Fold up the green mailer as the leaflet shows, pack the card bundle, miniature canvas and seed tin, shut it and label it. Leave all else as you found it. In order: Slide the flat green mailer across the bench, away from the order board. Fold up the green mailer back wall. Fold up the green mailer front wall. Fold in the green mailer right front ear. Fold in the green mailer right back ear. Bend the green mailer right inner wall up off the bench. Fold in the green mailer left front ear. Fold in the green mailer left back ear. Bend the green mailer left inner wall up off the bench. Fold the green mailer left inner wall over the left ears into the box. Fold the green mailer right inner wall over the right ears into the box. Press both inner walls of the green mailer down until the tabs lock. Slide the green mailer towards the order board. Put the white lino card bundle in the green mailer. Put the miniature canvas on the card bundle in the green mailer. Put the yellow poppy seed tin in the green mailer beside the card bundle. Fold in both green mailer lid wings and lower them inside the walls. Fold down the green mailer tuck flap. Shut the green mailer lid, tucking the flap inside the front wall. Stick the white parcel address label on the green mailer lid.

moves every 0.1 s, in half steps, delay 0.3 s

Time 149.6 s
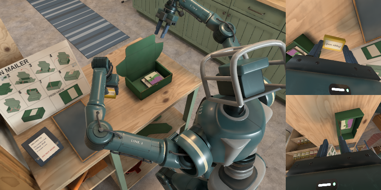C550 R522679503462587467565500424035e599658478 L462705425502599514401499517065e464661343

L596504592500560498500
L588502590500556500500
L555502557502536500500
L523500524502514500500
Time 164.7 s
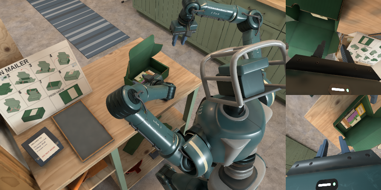C550 R543668470489599513404493473035e620639470 L494697440442541570425506434050e487631353

R500502522502470506500 L506496506478516506500e492500478
R501506540500444510500 L510492508456530513506e489500466
R501508550500430514500 L516490510446538515500e487502468
R501508550502428514500 L514490510444540513504e490502480
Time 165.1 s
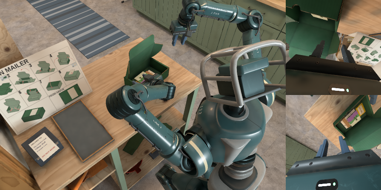C550 R543668470488598513405493470035e620639470 L494697440443542570423504436055e487631353

R503506550502426514500 L512492508444540515500e500498494
R503508548502426514500 L510496510444542515504
R503508548504426514500 L508502512442542515500
R499510548506426516500 L504506514442540515504
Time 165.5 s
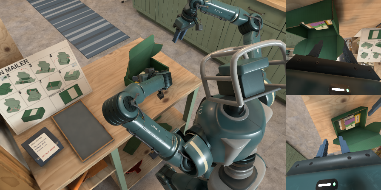C550 R544669480474597504432485429035e625646476 L497695442456563564411476462065e484631348

R493516544512428518500e504530514 L498514514444540517500
R487522540519432524500e510530512 L494522518444542515500
R473528531529440529500 L490530520444540515500
R459538525537448535500 L487534524442540515504
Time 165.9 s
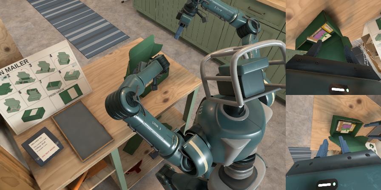C550 R544671490465593490479482404035e627655481 L498695444464582545409459502073e486631352

R450544515543458541500 L485536526444540515500
R450540509543468543500 L485534524450538515500
R466526505529480529500 L490522514468524511500
R486508500510492512500 L496508506488510504500
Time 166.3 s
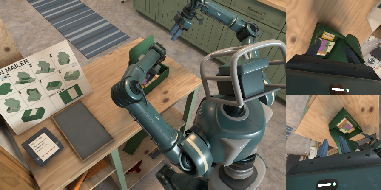C550 R537678497449586493522505402035e630662483 L496701449465591520420459544077e488635367

R496500498 L498500500
R500500500500500500500 L500500500500500500500
hold
hold
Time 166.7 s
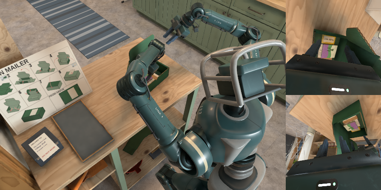C550 R531683497435576499531525408035e635669485 L494705451461592507430466563077e492640377

hold
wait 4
L494534504494500494500
L490568506488500488500
R500502500 L488582508484500482500
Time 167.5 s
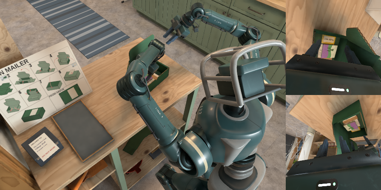C550 R531683497435576499531525408035e635669485 L494705451461592507430466563077e492640378

L492570506484500480500
L496556504486500484500e493538524
L496548504490500488500e496530520
L498532502494500492500
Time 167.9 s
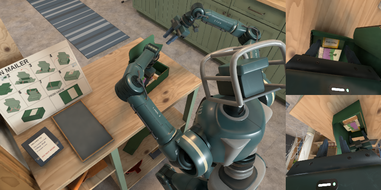C550 R531683497435576499531525408035e635669485 L492718453470595499427478565077e489647382

L498516500
L500504500
hold
hold
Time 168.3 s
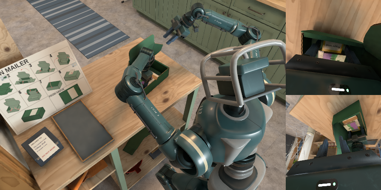C550 R531683497435576499531525408035e635669485 L492727453478597492426489566077e488654386

L500500500500500500484
hold
hold
hold
hold
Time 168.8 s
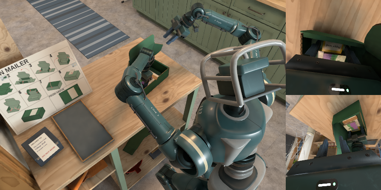C550 R532683497435576499531525408035e635669485 L492727453478597492426489566072e488654386

L506500506
L510500512500500500495
L514500516
L514500518
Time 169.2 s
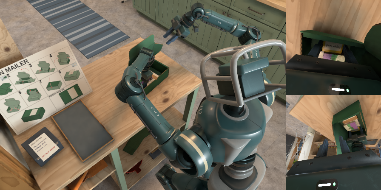C550 R532683497435576499531525408035e635669485 L492727453478597492426489566066e488654386

L512500512
L506500506
L502500502
hold
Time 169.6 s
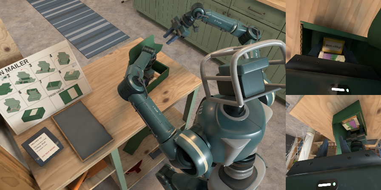C550 R531683497435576499531525408035e635669485 L494727456478597492426489566066e490655389

hold
L500500500500500500510
L500500500500500500508
hold
hold
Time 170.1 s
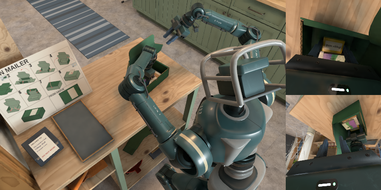C550 R531683497435576499531525408035e635669485 L495727457478597492426489566066e490655390

L500494500502500502500
L500478500506500506500
L502458498510500510500
L506436494514500516500
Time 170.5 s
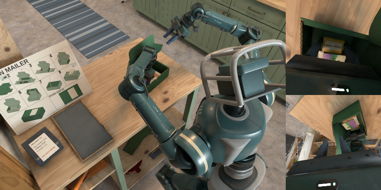C550 R532683497435576499531525408035e635669485 L495727457478597492426489567074e490655390

L506418484522500518487
L503404466534500509500
L499402450546494499480e465432379
L491416442554482485500e455452361
